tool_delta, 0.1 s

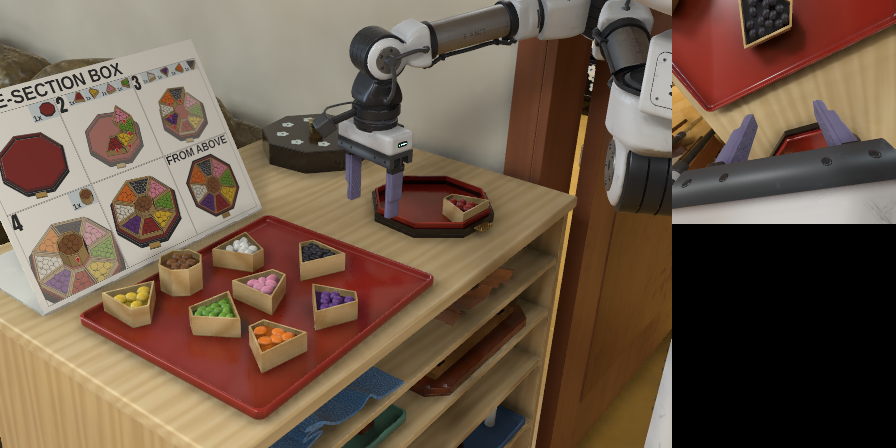R 62 545 1139, 0 100 0, -65 0 76, 72. Base. Camera 630, 1 46 89, 100 -1 0

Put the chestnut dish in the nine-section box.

R570510500500500506500 B500500500
